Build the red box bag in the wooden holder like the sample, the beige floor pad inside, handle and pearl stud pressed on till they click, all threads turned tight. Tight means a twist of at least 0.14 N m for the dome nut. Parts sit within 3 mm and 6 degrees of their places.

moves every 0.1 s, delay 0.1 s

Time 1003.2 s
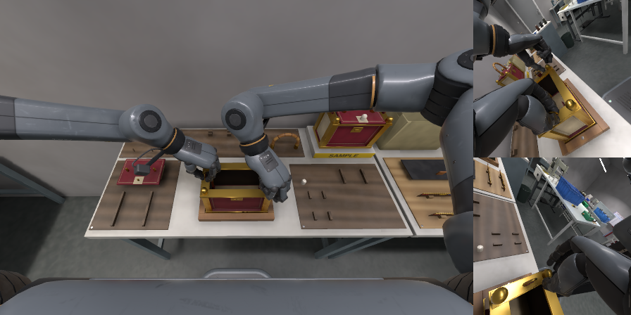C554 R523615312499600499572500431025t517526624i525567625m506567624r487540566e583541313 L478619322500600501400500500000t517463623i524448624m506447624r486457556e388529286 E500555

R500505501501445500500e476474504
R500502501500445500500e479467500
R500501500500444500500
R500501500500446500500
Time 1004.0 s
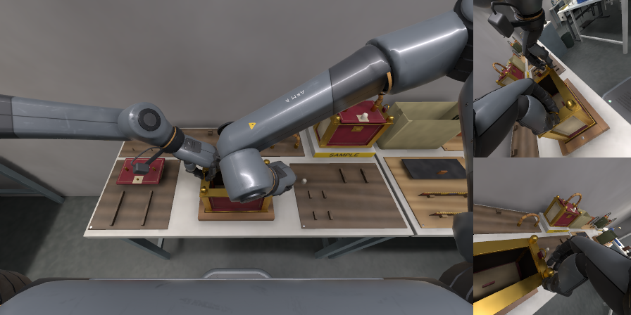C554 R523616312500600501577499563025t517526624i525567625m506567624r487540566e573521313 L478618322500600501400500500000t517463623i524448624m506447624r486457556e388529286 E500555

hold
hold
R499501500500501500500t500506500i499494500m500495500
R498501500500502500500
R498501500500502500500t500506500i499494500m500495500
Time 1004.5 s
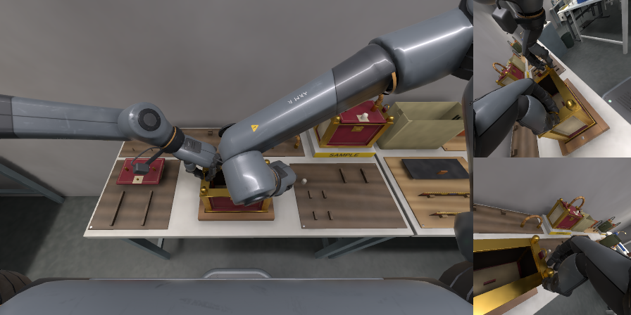C554 R523616312500600501576499565023t517527624i525566625m506566625r487540566e573520313 L478618322500600501400500500000t517463623i524448624m506447624r486457556e388529286 E500555

R499501501500502500500t500503499i500498499m500499499
R500501501500502500500t501509497i500495498m500497498r500501498
R500501500500503500500t501513495i499492497m500495497r500500497
R500500501500513500500m500495498r500500497
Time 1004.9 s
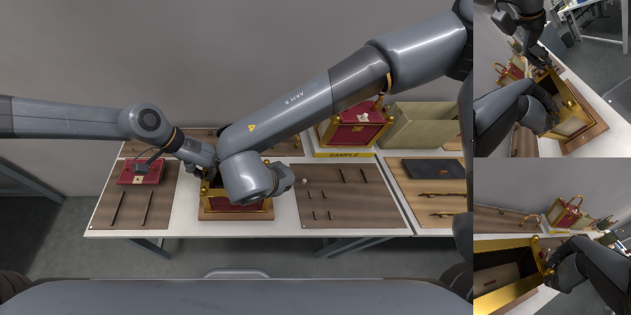C554 R522616311500600501578499563014t517532623i525563625m506562624r487540566e572521313 L478618322500600501400500500000t517463623i524448624m506447624r486457556e388529286 E500555

R500500501500525500500t502514495i499491497m500495498r500500497e494508504
R500500502500539500500t503516495i499490497m500494498r500500497
R501500502499550500500t503518494i499489497m500494498r500500497
R501499502499554500500r500500497
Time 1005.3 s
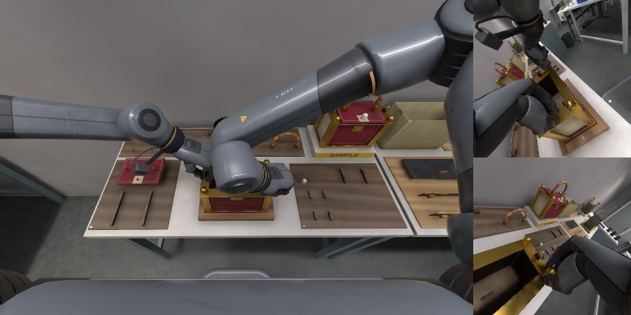C554 R522616312500600501595499532012t516534623i525562624m506561623r487540562e571525315 L478618322500600501400500500000t517463623i524448624m506447624r486457556e388529286 E500555

R502499502500555500500t503520493i499489496m500493497
R502500502500555500500t504522492i499487496m500491497r500501498e516515498
R502500502500555500500m500492497r500501498
R502499502500555500500t504520493i499488496m500493497
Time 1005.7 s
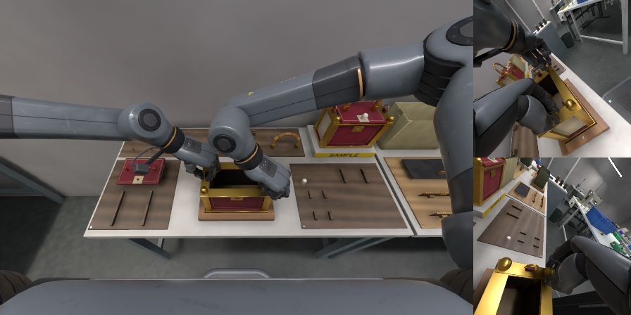C554 R523616312500600500588500453011t516534623i525561625m506560623r487541559e575533315 L478618321500600501400500500000t517463623i524448624m506447624r486457556e388529286 E500555

R502500501500555501500t504518494i499489496m500494497r500501499
R502500501500556501500t504516495i499491497m500495498r500501499
R502500501500556500500t504514496m500496499r500501499e538502480
R502500501500555500500t503513496i499492497
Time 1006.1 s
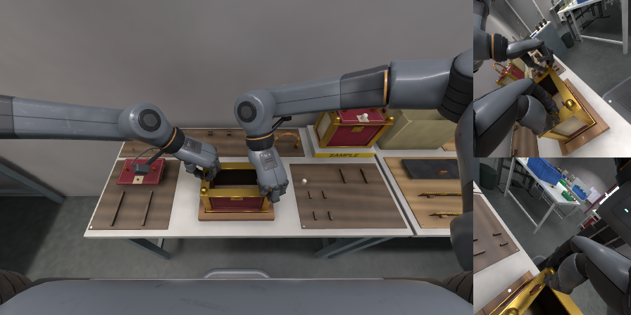C554 R523616312500600500525500403011t516533623i525561625m506560623r487542557e588538310 L478618321500600501400500500000t517463623i524448624m506447624r486457556e388529286 E500555

R502500501501555500500
R502500501501556501500t503512497i499492498m500496499
R502500500501556501500t503511497i499492498
R502500500501556500500m500496498
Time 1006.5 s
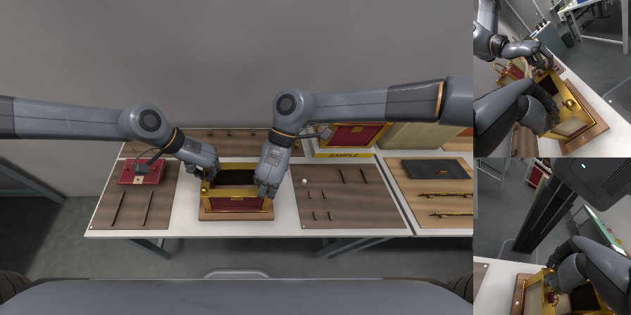C554 R523616312500600500446501416012t516534623i525562625m506561624r486542556e605538299 L478618322500600501400500500000t517463623i524448624m506447624r486457556e388529286 E500555

R502500500501555500500t503510497i499492497
R501500500501553501500t503508498i499493498m500497499e520483464
R501501500501551501500m500497499
R501500500501543501500t502509497i499491497m500496498
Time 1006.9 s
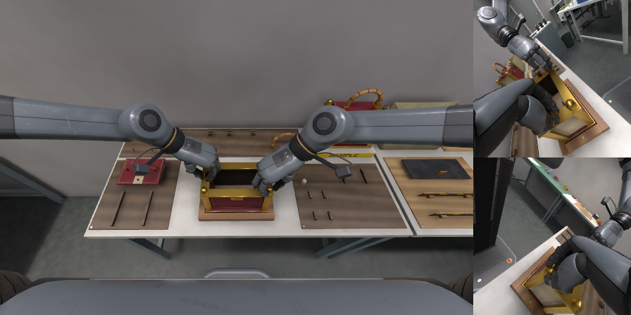C554 R524616312501600501402501482012t517534623i525563625m506561624r486542556e617533283 L478618322500600501400500500000t517463623i524448624m506447624r486457556e388529286 E500555

R501500500501533500500e499478491
R500500501501523500500
R500500501501512500500t502510497i499489497m500495498
Rt502514495i499488496m500494498
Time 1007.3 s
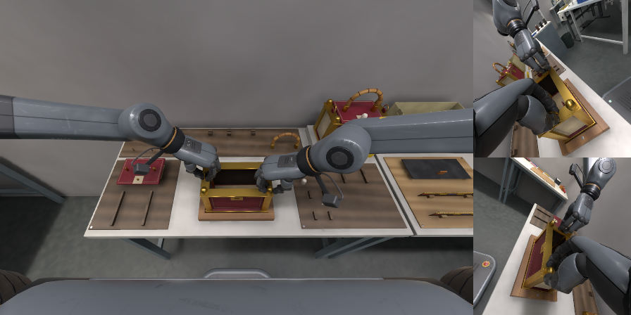C554 R524616312500600501406500534012t517534623i525563625m506561624r486542556e617524278 L478618322500600501400500500000t517463623i524448624m506447624r486457556e388529286 E500555

Rt502516495i499488496m500494498
hold
Rt501509498i499493498m500496499
R500499500t500501500i500499500m500499500
R499499500500494500500t500499500i500501500m500501500
R499500501500483500500t500499500i500501500m500502500
